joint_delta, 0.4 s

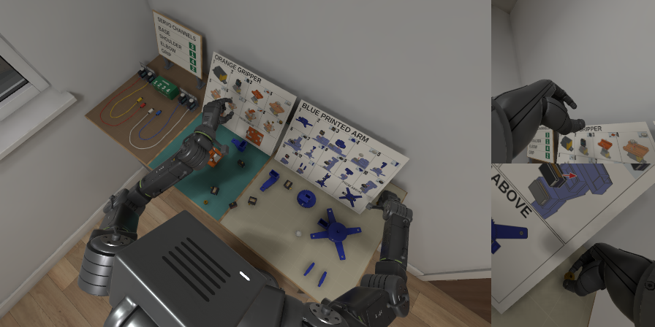R joints 27 40 -25 51 47 -35 2, 568 -470 14, 0 0 -100, 98 -18 0, 5, tips 13 28 104, 13 52 105, 6 37 55, -8 34 50, -18 33 45. L joints 27 34 -32 124 -16 -54 75, 586 139 392, 79 -30 -54, -61 -27 -74, 13, tips 13 -21 105, 13 -58 106, 5 -36 62, -9 -34 55, -18 -33 50. Torso joints 843. Base. Camera 119 -85 1049, 40 16 -90, 30 -95 -4

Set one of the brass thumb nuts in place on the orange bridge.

R476548518615478430567495t500507498i501494498m500500499r500501499l500501499 L500500500500500500500499t500500500i500500500m500500499l500500500 B500500500
